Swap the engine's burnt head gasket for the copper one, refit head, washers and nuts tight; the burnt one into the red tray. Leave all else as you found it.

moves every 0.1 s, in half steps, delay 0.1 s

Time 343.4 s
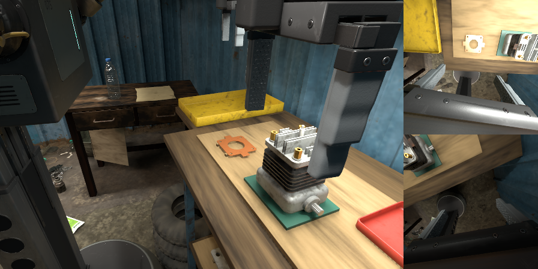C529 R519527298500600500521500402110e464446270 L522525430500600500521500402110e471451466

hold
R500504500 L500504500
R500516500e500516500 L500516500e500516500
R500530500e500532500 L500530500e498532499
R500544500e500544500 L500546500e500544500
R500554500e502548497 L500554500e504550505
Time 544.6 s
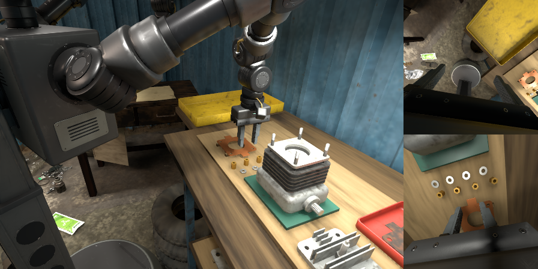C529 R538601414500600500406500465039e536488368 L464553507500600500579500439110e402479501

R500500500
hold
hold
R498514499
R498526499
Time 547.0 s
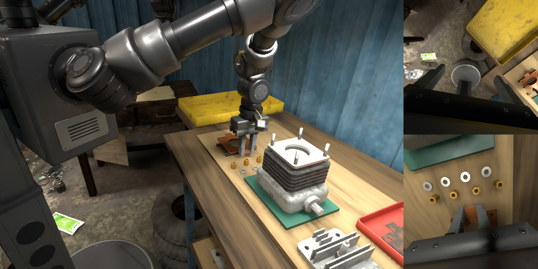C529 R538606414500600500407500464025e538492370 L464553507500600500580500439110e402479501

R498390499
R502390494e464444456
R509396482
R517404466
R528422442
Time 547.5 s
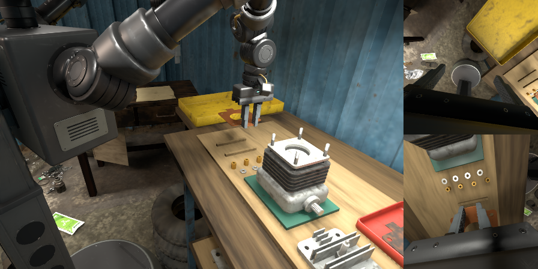C529 R538580413500600500407500464025e529478359 L464553507500600500580500439110e402479501

R535442423
R541468410
R547486404
R549498401
R549500401
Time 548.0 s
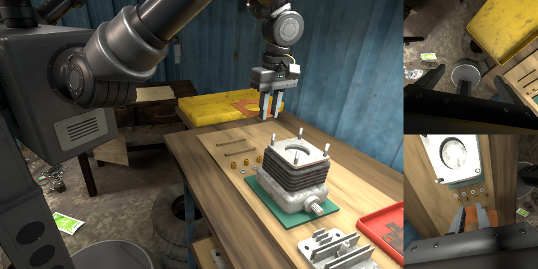C529 R547567393499600501407500464025e523475338 L464553507500600500580500439110e402479501

R546502401
R547502400
R547502400
R545502403
R536502421e484502473
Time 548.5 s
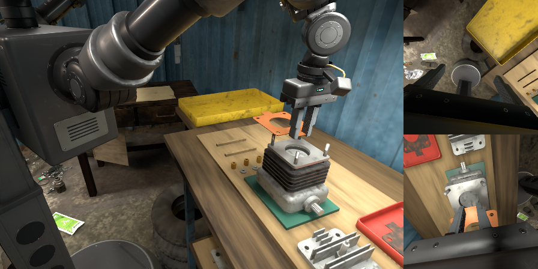C529 R559567367499600501407499464025e519481322 L464553507500600500580500439110e402479501

R527500443e484488492
R515498469e488486500
Re494492501
hold
hold
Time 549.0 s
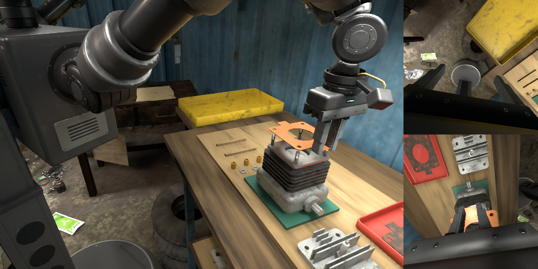C529 R564567355500600500407500464025e516480319 L464553507500600500580500439110e402479501

hold
R500508500
R500516500
R500518500
R498516499
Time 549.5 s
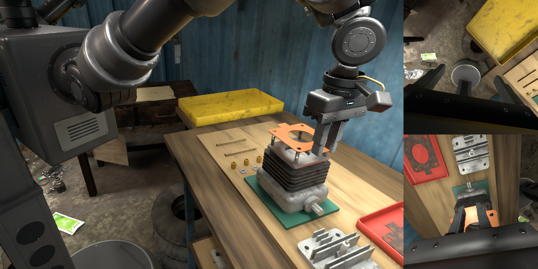C529 R565569355500600500407500464025e517481319 L464553507500600500580500439110e402479501

R498516499501500498500
R500520500
R500524500
R500526500
R500524500
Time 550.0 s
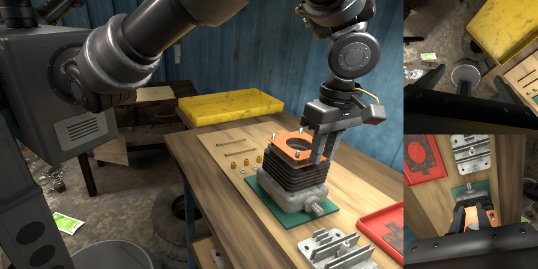C529 R565575355500600500407500464025e518484317 L464553507500600500580500439110e402479501

R500518500
R498510499
hold
hold
hold
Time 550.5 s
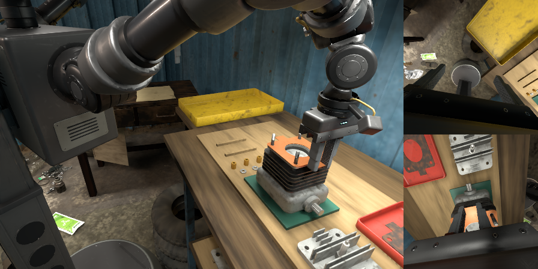C529 R565578355500600501407500464025e520486317 L464553507500600500580500439110e402479501

R500502500500500500511
hold
hold
hold
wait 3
R499482502
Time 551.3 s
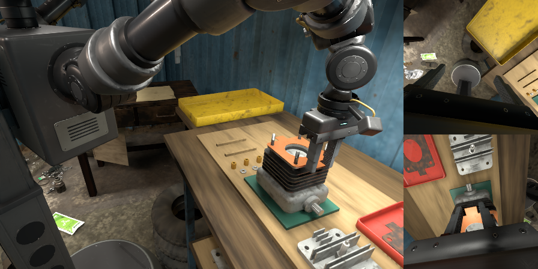C529 R565579355500600500407500464036e520486317 L464553507500600500580500439110e402479501

R499462497500504500500
R502446478500522500500
R503444454500544500504
R507464429500570500500
R510490409500588500507
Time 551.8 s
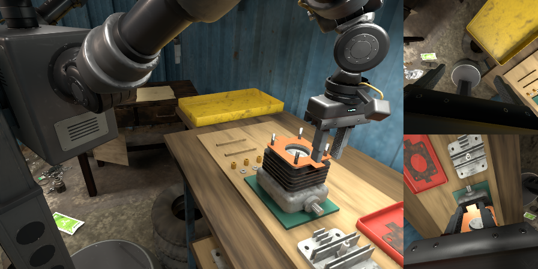C529 R565569350500600500402500479036e515482315 L464553507500600500580500439110e402479501

R512512403499598502500e481516462
R510526409499600502500e486518470
R508550427500598500500e496532469
R505570444500594500500e505552465
R504586464498582499500
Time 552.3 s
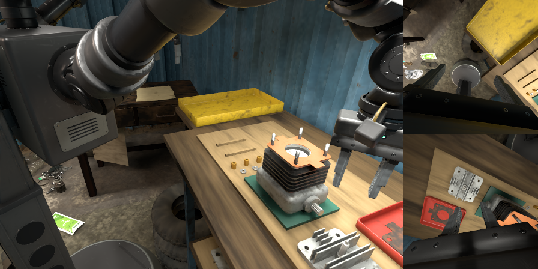C529 R567573328500600501419499559043e511487306 L464553507500600500579500439110e402479500

R502590478497566501500
R501576491498548499500
R499552497500532500500
R499526502500516500500
hold
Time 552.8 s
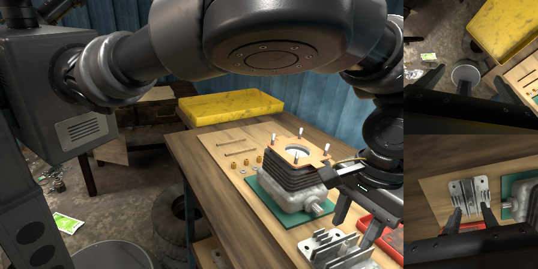C529 R568593323500600501462499592043e514500301 L464553507500600500579500439110e402479500

hold
R500500500
hold
R500510500
R501528498
R501542498
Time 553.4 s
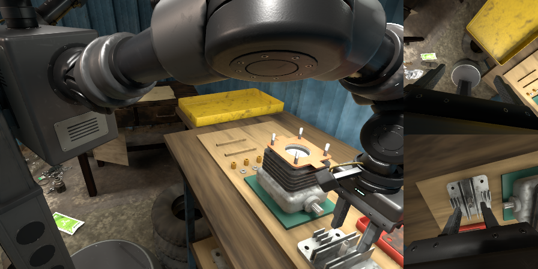C529 R568594323500600500463500593043e515501301 L464553507500600500580500439110e402479500

R503546499
R503542499
R500538500
R499526502499500497500
R499514502
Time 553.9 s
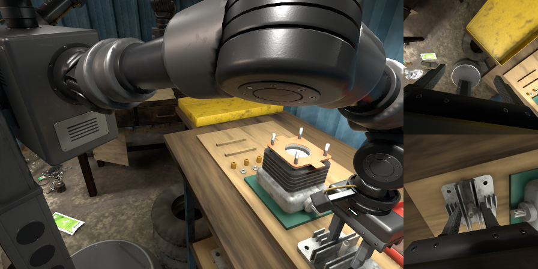C529 R568605322499600500463500593043e518507301 L464553507500600500580500439110e402479500

hold
hold
R498498499500500500460
R500498500500500500460
R500500500500500500460
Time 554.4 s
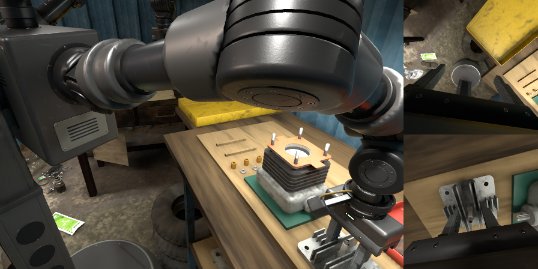C529 R568607322501600500463500593041e518507301 L464553507500600500580500439110e402479500

hold
hold
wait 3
R500476500
R500452500
R500422500
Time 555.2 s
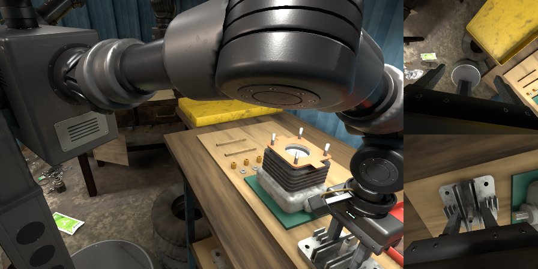C529 R568605322500600500463500593041e518507301 L464553507500600500580500439110e402479500

R497400501
R494394501e478456500
R496396502e479446510
R498402506e481432523
R498402515e480426532
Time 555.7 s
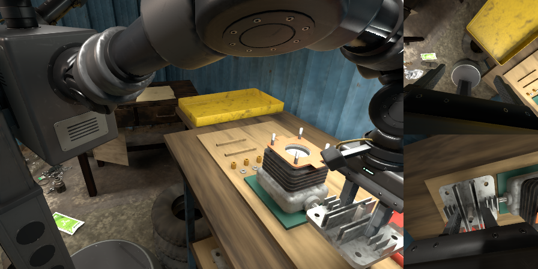C529 R568581323500600500463500593041e513495301 L464553507500600500580500439110e402479501

R492406535e480426539
R485416557e483434541
R480436580500500500500
R476458596
R476478608
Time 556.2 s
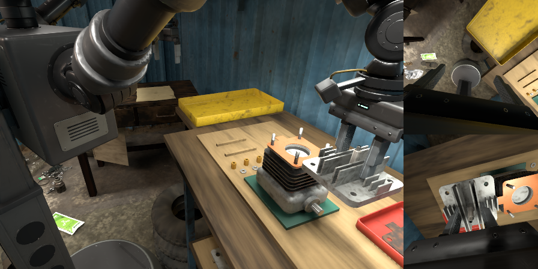C529 R565562336500600500464500593041e509479311 L464553507500600500580500439110e402479500

R474490611
R474494611
R474496607
R478496590
R484496566
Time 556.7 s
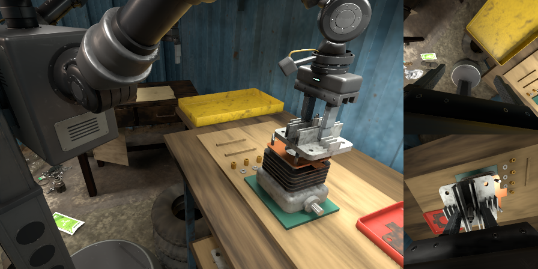C529 R560561364500600499464501593041e514476321 L464553507500600500580500439110e402479500

R492494535
hold
hold
hold
hold
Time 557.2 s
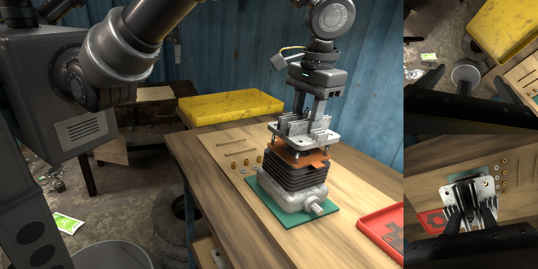C529 R559561370500600500464500593041e517475325 L464553507500600500579500439110e402479500

hold
hold
R497494501
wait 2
R497502501
R497510501
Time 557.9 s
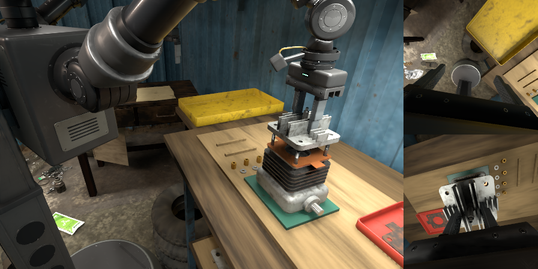C529 R559561370500600500464500593041e517475325 L464553507500600500580500439110e402479501

R497514501
R497512501
R497514501
R497516501
R497518501
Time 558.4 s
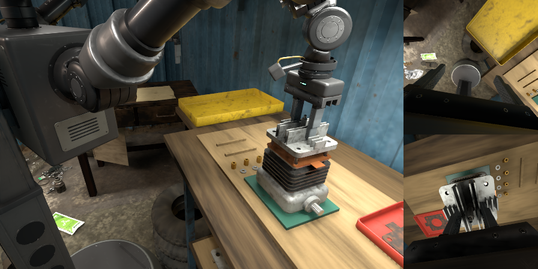C529 R558566370500600500464500593041e518478325 L464553507500600500580500439110e402479501

R498520499
R498518499
R497512501
R497504501
hold
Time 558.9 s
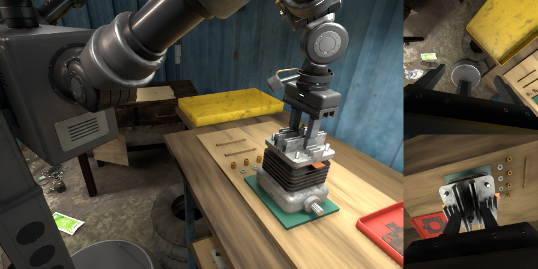C529 R559572370500600500464500593041e521481324 L464553507500600500580500439110e402479501

hold
hold
R497498501500502500510
R497498501500502500505
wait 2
R500498500
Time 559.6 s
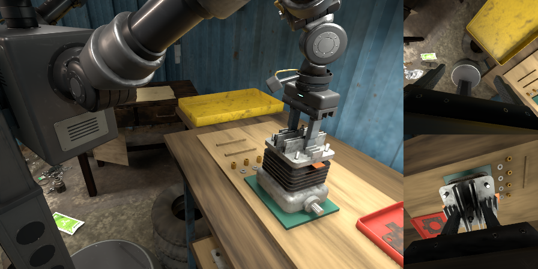C529 R558571370501600500464500593046e521481324 L464553507500600500580500439110e402479501

R500488500
R500474500
R500466500
R496466500
R481478493500498500500
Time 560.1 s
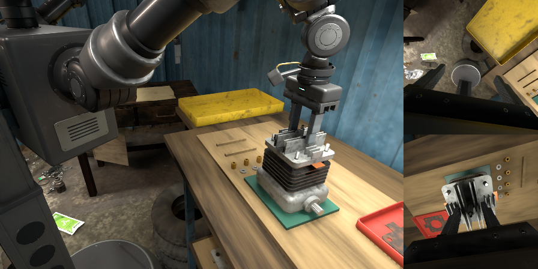C529 R558567370500600500464500593046e519479324 L464553507500600500580500439110e402479501

R463492491500494500495
R443500511500476500500
R429500540499456502489
R429498566499440502500
R437500581499432502494
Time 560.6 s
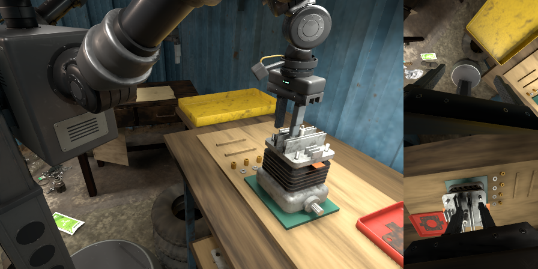C529 R548565373501600500449500586035e516476322 L464553506500600500579500439110e402479500

R441510588500424500500
R446524582502420501500
R459552561502420501500
R475580539502422501500
R487598520501426503500
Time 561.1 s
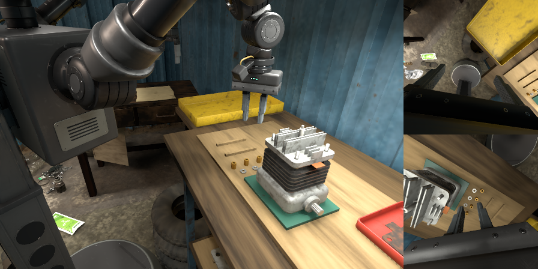C529 R534570392501600499407501537029e520472337 L464553507500600500580500439110e402479501

R497604508502432501500
R500604500502438501500
R498600499502442501500
R500580500500454500500
R500558500501466498500
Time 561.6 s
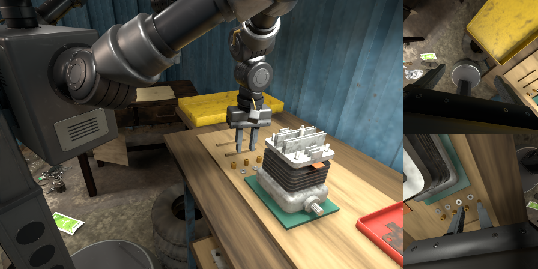C529 R532595395500600500402500479029e533485348 L464553507500600500579500439110e402479501

R500528500501482498500
hold
hold
hold
R500500500
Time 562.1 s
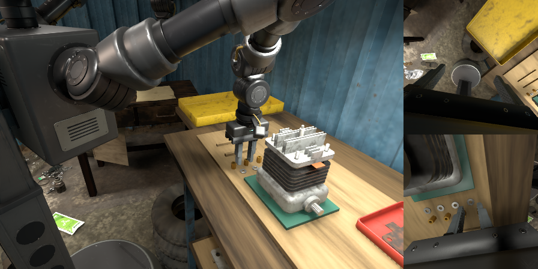C529 R532603395500600500407500464029e536490350 L464553507500600500580500439110e402479501

hold
hold
R500502500
hold
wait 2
R500510500
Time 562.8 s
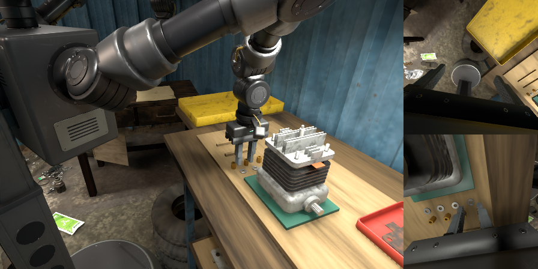C529 R532603395500600500407500464029e536491351 L464553507500600500580500439110e402479501

R500522500
R500532500
R502534501
R500530500
R500522500
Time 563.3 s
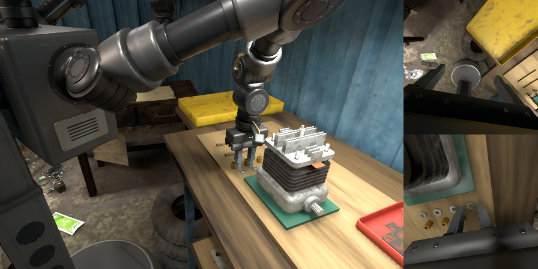C529 R533609395500600500407500464029e539494353 L464553507500600500580500439110e402479501

hold
hold
hold
R498500499500500500471
hold
R500500500
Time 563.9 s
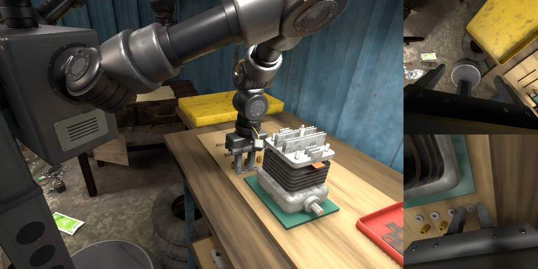C529 R533612395500600500407500464029e540496354 L464553507500600500580500439110e402479501

hold
hold
hold
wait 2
R500480500
R500456500
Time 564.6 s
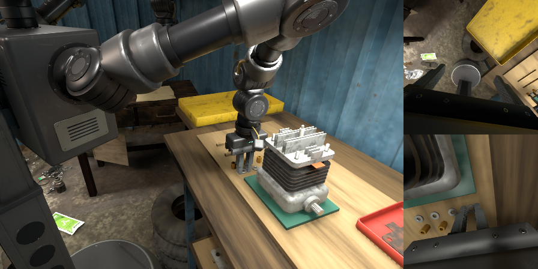C529 R533612395500600500407500464019e540496354 L464553507500600500580500439110e402479501

R497428501
R497408501
R500398500
R500394500499500502500
R498396499
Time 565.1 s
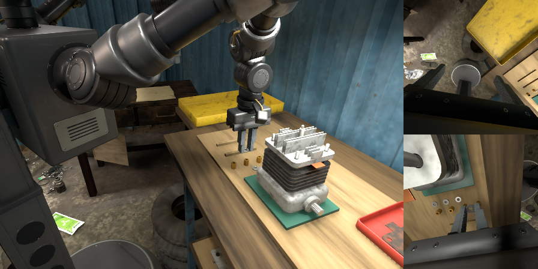C529 R533591395501600500407501464019e532484347 L464553507500600500580500439110e402479501

R502396497
R510400480
R520412461
R534446436
R547476416
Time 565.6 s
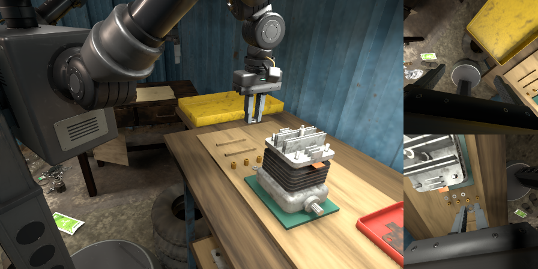C529 R535566390500600500407500464019e519472335 L464553507500600500580500439110e402479501

R552494407
R553500406
R550500406
R546500409e477510457
R538500425
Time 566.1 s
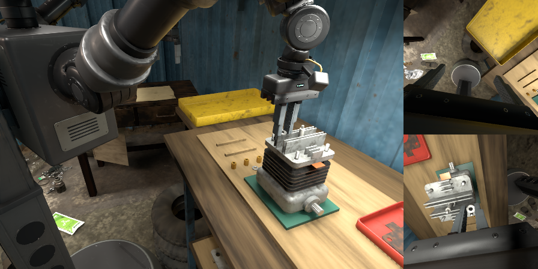C529 R548564366499600501407500464019e513477318 L464553507500600500580500439110e402479501

R528502444
R516502472
R506500490
hold
hold
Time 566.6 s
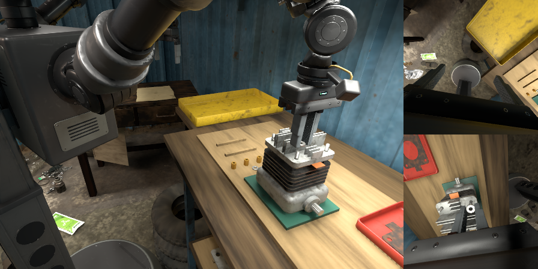C529 R553565356500600500407500464019e510478313 L464553507500600500580500439110e402479501

hold
R500510500
R499520502
R499522502
R500520500
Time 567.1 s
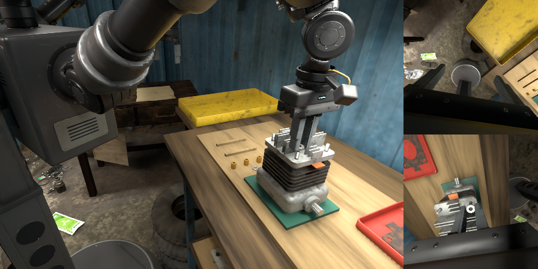C529 R552567357500600500407500464019e511479313 L464553507500600500580500439110e402479501

R500520500
R500520500501500498500
R500520500
R498520499
R499514502
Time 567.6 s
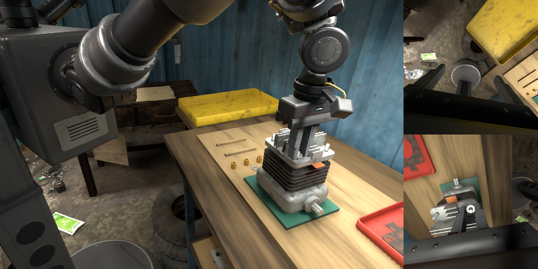C529 R553573357500600500407500464019e513482312 L464553507500600500580500439110e402479501

hold
R500500500
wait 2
R500500500500500500510
R500500500500500500506
hold
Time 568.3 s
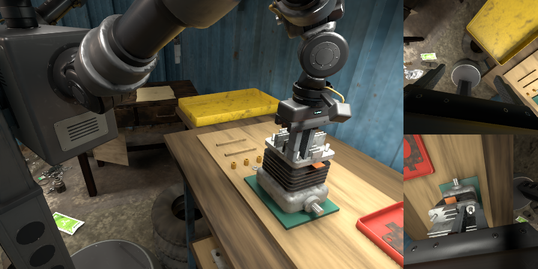C529 R553574357500600500407500464020e514484312 L464553507500600500580500439110e402479501

hold
R500490500
R498472499
R498458499
R497454501
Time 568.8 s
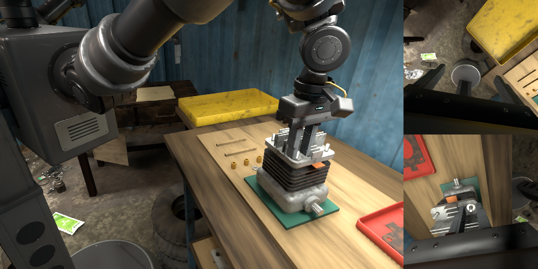C529 R553570356500600500407500464025e513482312 L464553507500600500580500439110e402479501

R494464510
R486482526
R478496550500500500503
R470502576
R468500596
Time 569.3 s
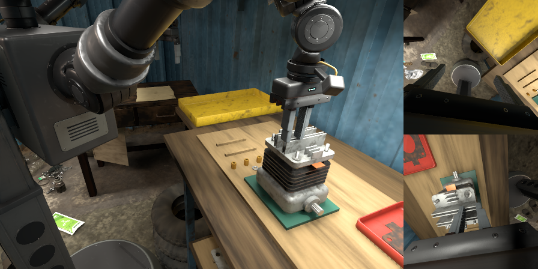C529 R549565364501600500407501464026e511478315 L464553507500600500580500439110e402479501

R471500605
R478504605
R482516602
R487536591
R489564573
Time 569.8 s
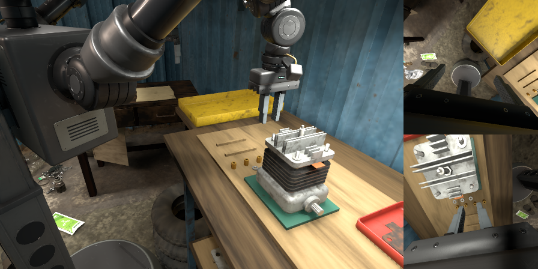C529 R543567390501600500407501464028e519473333 L464553507500600500580500439110e402479501

R493586548
R497600527
R501606510
R502604501
R501592498
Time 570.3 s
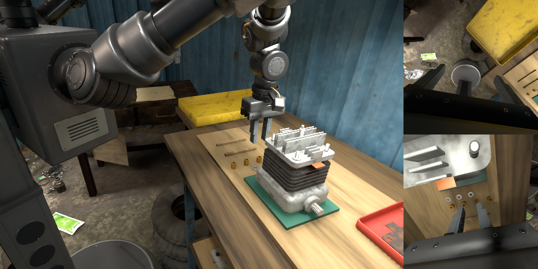C529 R542590399500600500407500464028e531482349 L464553507500600500579500439110e402479501

R500572500
R498544499
R498518499
hold
hold
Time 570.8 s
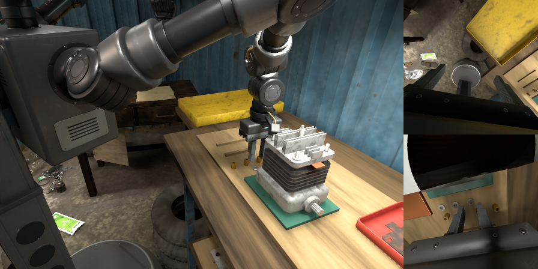C529 R542603399500600500407500464028e537491353 L464553507500600500580500439110e402479501

R500500500
R500502500
R500512500
R500524500
R500532500
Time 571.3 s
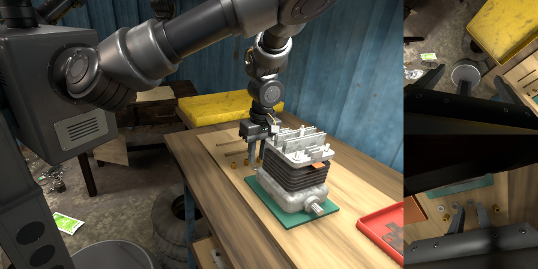C529 R542605399500600500407501464028e537492353 L464553507500600500580500439110e402479501

R500534500499500502500
R501528498
R500520500
R499512502
hold
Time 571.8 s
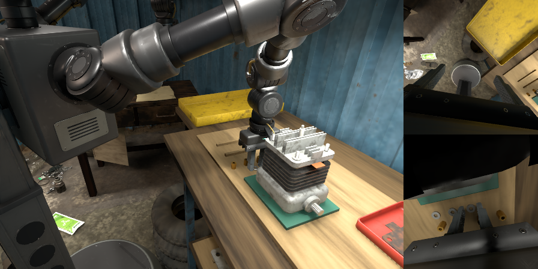C529 R543612398500600500407500464028e540497356 L464553507500600500580500439110e402479501

hold
R500500500500500500473
hold
hold
hold
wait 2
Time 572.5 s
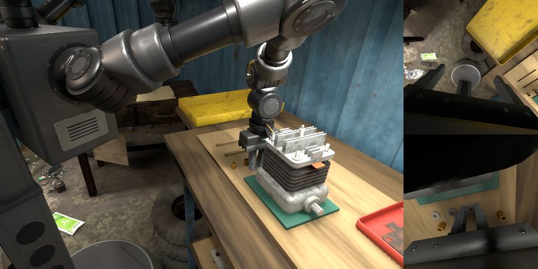C529 R543612399500600500407500464019e540497357 L464553507500600500580500439110e402479501

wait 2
R500480500
R500458500
R498430499
R498410499
R500398500
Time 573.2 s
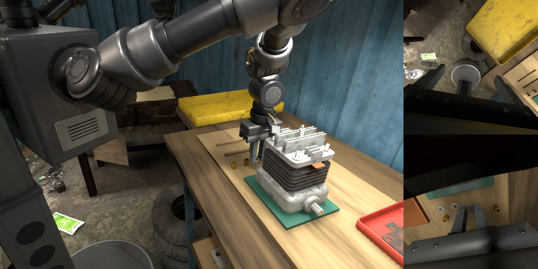C529 R543602398500600500407500464019e537492353 L464553507500600500580500439110e402479501

R498396499
R500398496
R500400488
R503408469
R506418447
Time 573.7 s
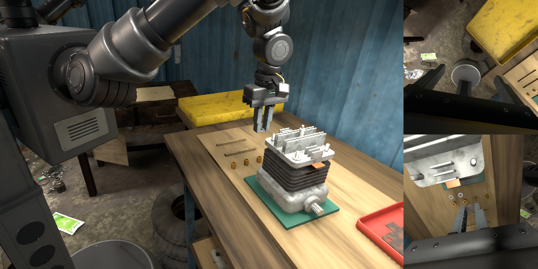C529 R543576397500600500407500464019e527477345 L464553507500600500580500439110e402479501

R508442427
R510464414
R509484423
R507496445
R504502472
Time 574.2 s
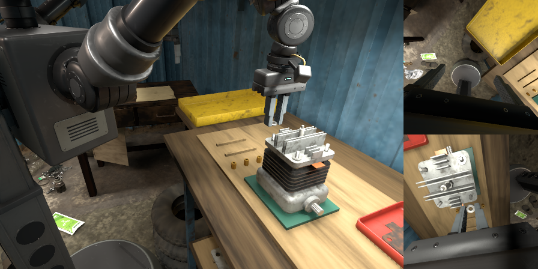C529 R545564379500600501407500464019e517474327 L464553506500600500579500439110e402479501

hold
hold
hold
hold
R498508499
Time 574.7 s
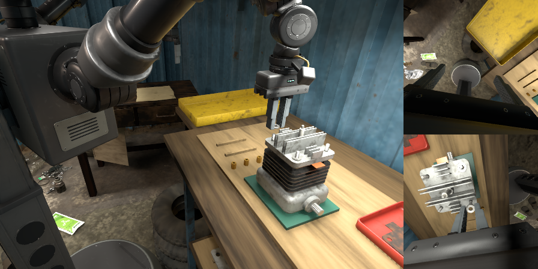C529 R545565376500600500407500464019e516475324 L464553507500600500580500439110e402479501

R500518500
R500522500501500498500
R500520500
R500518500
R500520500
